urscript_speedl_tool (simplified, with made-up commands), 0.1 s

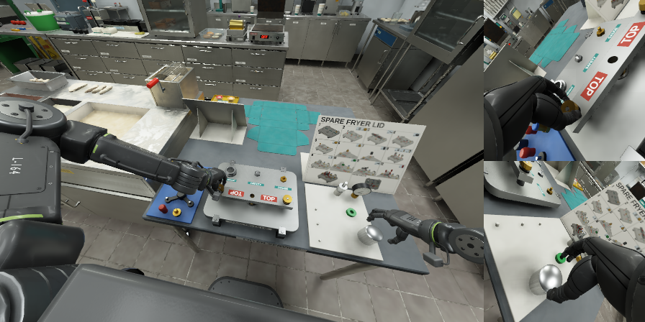R 448 537 172, 0 100 0, -33 0 94, 61, tips 12 3 104, 20 76 105, 5 76 105, -8 34 55, -18 33 50. L -84 523 319, 0 100 -1, -45 -1 -89, 19, tips 25 -25 103, 19 -59 105, 2 -54 104, -8 -34 50, -18 -33 45. Base. Camera 1438, 0 76 65, 100 0 0

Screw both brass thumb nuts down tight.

right: speedl(in_tool([0.000, 0.000, 0.000, 0.00, 0.00, 0.00]), a=5)
right: rq_move(64)
right: set_thumb([0.000, 0.000, 0.000])
right: set_index([0.000, 0.000, 0.000])
right: set_middle([0.000, 0.000, 0.000])
right: set_ring([0.000, 0.000, 0.000])
right: set_little([0.000, 0.000, 0.000])
left: speedl(in_tool([0.000, 0.000, 0.000, 0.00, 0.00, 0.00]), a=5)
left: rq_move(239)
left: set_thumb([-0.017, 0.005, 0.005])
left: set_index([0.000, 0.015, -0.010])
left: set_middle([0.000, 0.000, 0.000])
left: set_ring([0.001, 0.001, -0.013])
left: set_little([-0.003, -0.012, -0.013])
set_base([0.000, 0.000, -0.01])
